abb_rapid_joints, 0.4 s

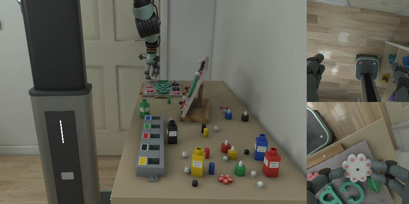R joints 4 16 76 16 -78 24, 440 -355 38, 4 0 -100, 88 -47 3, 46, tips 0 -32 130, 12 31 131, -12 31 131. L joints 35 -7 80 -6 -115 91, 579 188 287, 0 0 -100, 0 -100 0, 126, tips 0 75 145, 12 -74 147, -12 -74 147. Torso joints 930. Base. Camera -1062 -294 420, 94 -4 -33, -5 -100 0
T_ROB_R: MoveAbsJ [4.3,15.8,75.7,16.0,-78.2,23.9], vmax, fine, tool0;
T_ROB_R: g_MoveTo 46.1;
T_ROB_R: Set_thumb [0.0,-32.4,130.0];
T_ROB_R: Set_index [11.5,30.6,130.5];
T_ROB_R: Set_middle [-11.5,30.8,130.7];
T_ROB_L: MoveAbsJ [35.1,-7.0,79.7,-6.4,-114.9,91.4], vmax, fine, tool0;
T_ROB_L: g_MoveTo 126.1;
T_ROB_L: Set_thumb [0.0,75.1,145.4];
T_ROB_L: Set_index [11.5,-74.1,146.5];
T_ROB_L: Set_middle [-11.5,-74.1,146.5];
Set_torso [930.2];
Set_base [0.0,0.0,0.0];

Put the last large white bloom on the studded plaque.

T_ROB_R: MoveAbsJ [5.0,15.2,72.7,15.6,-75.9,23.3], vmax, fine, tool0;
T_ROB_R: g_MoveTo 30.8;
T_ROB_R: Set_thumb [0.0,-27.4,127.9];
T_ROB_R: Set_index [11.5,26.5,129.6];
T_ROB_R: Set_middle [-11.5,27.4,129.5];
Set_base [0.0,-0.1,0.0];
